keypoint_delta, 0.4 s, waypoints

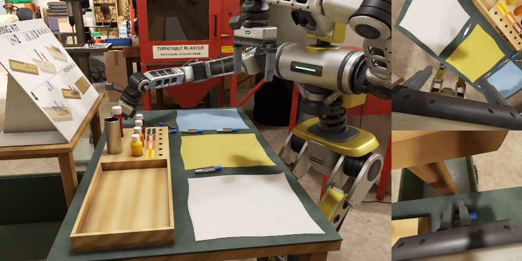R -323 437 1111, -56 82 -11, -20 0 98, 12. L 151 178 851, 0 100 0, -55 0 83, 110. Base. Camera 453, 0 37 93, 100 1 0

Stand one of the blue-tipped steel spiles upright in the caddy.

R503500501501500499501500499 L500500500 B500500500
